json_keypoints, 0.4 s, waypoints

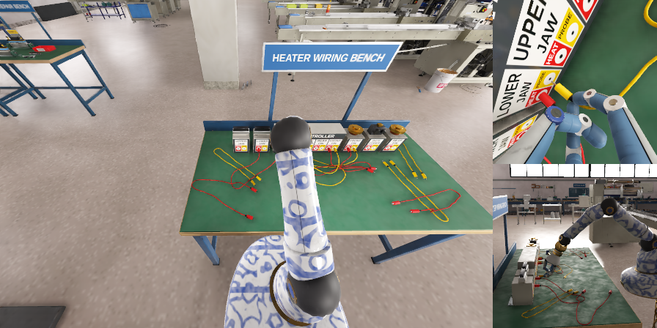R 675 -70 43, 48 -2 -88, -88 0 -48, 13, tips 0 28 99, 8 1 142, -8 1 142. Base. Head 0 49. Camera 18 151 711, 66 0 -75, 0 -100 0
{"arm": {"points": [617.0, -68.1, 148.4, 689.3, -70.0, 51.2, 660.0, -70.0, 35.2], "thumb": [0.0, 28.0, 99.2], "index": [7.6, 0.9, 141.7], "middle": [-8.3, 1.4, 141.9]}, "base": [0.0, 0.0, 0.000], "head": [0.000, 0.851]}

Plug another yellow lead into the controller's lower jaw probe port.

{"arm": {"points": [618.0, -68.0, 146.9, 684.4, -71.0, 46.5, 666.8, -70.7, 36.9], "index": [-3.5, -0.9, 135.3], "middle": [2.1, -0.5, 136.4]}, "base": [0.2, 0.0, 0.000]}
